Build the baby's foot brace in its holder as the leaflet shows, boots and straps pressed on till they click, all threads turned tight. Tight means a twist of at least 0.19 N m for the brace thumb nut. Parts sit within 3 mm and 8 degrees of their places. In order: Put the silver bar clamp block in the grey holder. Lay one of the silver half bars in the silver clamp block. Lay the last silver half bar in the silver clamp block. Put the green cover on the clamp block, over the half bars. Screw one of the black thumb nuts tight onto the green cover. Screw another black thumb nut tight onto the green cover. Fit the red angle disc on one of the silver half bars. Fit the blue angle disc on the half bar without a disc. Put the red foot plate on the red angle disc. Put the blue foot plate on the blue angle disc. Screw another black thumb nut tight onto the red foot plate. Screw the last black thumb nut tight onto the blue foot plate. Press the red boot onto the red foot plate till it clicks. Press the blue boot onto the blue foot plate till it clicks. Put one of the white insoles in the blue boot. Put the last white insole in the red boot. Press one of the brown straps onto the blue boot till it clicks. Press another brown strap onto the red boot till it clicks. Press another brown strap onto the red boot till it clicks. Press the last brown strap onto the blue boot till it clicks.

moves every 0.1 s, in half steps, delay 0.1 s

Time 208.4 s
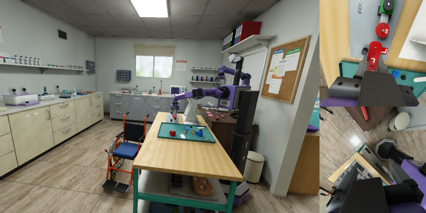C513 R708518709500600500580500440094e788486703 L549610627500600500598500480031e588531556

L501514545500556500500
L500512524
L501506508500512500500
hold
hold
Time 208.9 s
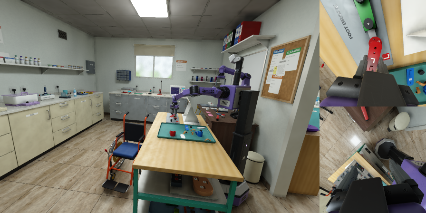C513 R708518709500600500580500440094e788486703 L549612636500600500583500443031e585527566

hold
L502502501
L502508501
L502520501
L500532500
L500538500
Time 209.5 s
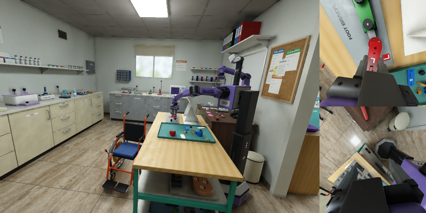C513 R708518708500600500580500440094e788486703 L550613636500600500582500443031e585527566

L500538500
L500528500
hold
hold
hold
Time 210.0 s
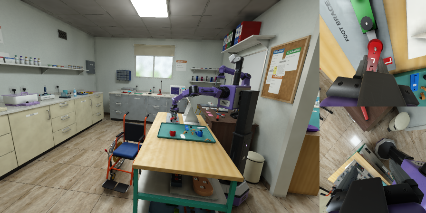C513 R708518709500600500580500440094e788486703 L550620636500600500582500443031e584528569

L500502500500502500500
hold
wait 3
L498502499500500500513
hold
hold
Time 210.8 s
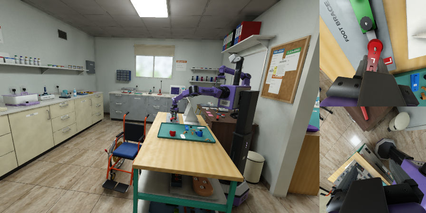C513 R708518708500600500580500440094e788486703 L550620636500600500582500443036e584528569

hold
L500488500
L502466501
L509450484500496500500
L525444453500488500500
